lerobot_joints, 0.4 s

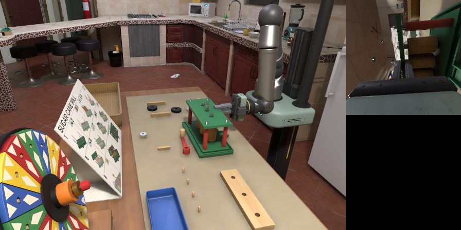R joints -45 38 11 136 53 -92 81, 459 278 141, 100 0 1, 1 -1 -100, 10. Torso joints 506. Base. Camera 854 1173 592, -20 -87 -45, -98 22 1
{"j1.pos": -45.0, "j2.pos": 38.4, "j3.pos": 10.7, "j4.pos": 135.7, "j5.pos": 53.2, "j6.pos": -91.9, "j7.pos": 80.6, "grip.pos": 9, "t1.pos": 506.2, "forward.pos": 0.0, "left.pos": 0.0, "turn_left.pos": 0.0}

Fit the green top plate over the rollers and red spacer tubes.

{"j1.pos": -45.3, "j2.pos": 39.2, "j3.pos": 10.6, "j4.pos": 135.6, "j5.pos": 53.2, "j6.pos": -93.0, "j7.pos": 81.5, "grip.pos": 0, "t1.pos": 506.3, "forward.pos": 0.0, "left.pos": 0.2, "turn_left.pos": 0.0}
